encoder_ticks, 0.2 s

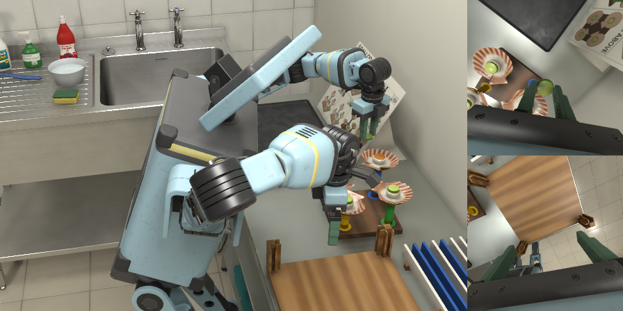R joints 12 134 31 124 136 -79 46, 334 -274 1191, 0 0 -100, 0 -100 0, 110. L joints 116 46 -80 95 95 -104 -5, 513 265 1097, 1 0 -100, 82 57 0, 30. Torso joints 458. Base. Camera 154 -1362 2092, -3 83 -55, 100 2 -1
2186,3577,2406,3463,3600,1144,2569,110,3368,2573,1142,3124,3131,866,1986,30,458,0,0,2048

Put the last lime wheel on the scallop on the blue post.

2185,3577,2406,3463,3600,1144,2568,110,3374,2480,1148,3067,3128,860,2022,28,458,0,0,2048
